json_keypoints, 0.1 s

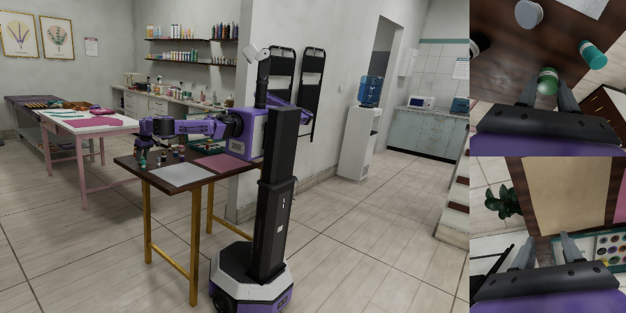R 329 -359 182, 0 0 -100, 0 100 0, 50. L 517 429 38, 25 5 -97, -17 99 0, 39. Base. Camera -880 1212 579, 63 -71 -31, -73 -68 7
{"right": {"points": [329.1, -358.7, 302.4, 329.5, -394.0, 182.4, 329.3, -323.9, 182.3]}, "left": {"points": [486.7, 423.1, 154.2, 512.0, 457.9, 38.3, 522.0, 399.9, 38.0]}, "base": [0.0, 0.0, 0.000]}

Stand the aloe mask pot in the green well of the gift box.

{"right": {"points": [329.2, -358.8, 302.3, 329.5, -394.1, 182.4, 329.4, -324.0, 182.2]}, "left": {"points": [486.7, 423.2, 162.0, 512.5, 455.6, 46.1, 521.7, 402.3, 46.0]}, "base": [0.1, 0.0, 0.000]}
